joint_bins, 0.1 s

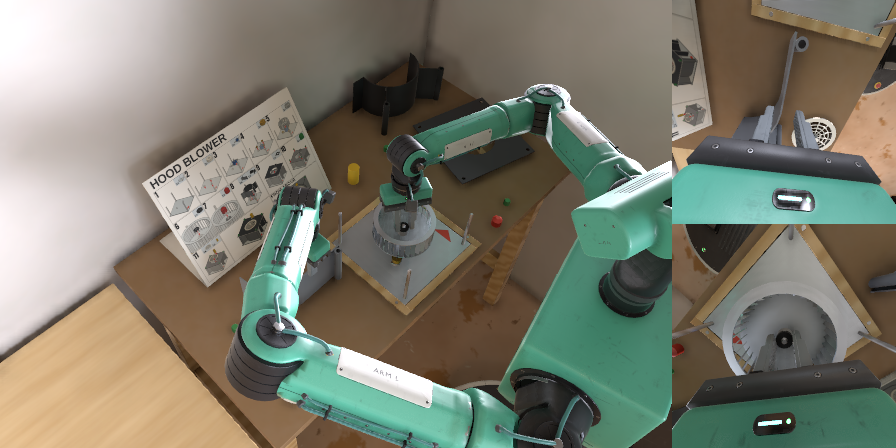R joints 67 47 -74 112 -95 92 107, 501 -188 88, -13 12 -98, 69 72 0, 24. L joints 108 21 -117 92 108 -70 -37, 607 65 154, -1 -1 -100, -98 19 1, 30. Torso joints 616. Base. Camera 171 607 1277, 32 -48 -81, -84 -55 0

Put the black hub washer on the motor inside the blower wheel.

128 128 128 128 128 128 128 81 128 128 128 128 128 128 128 70 128 128 128 128
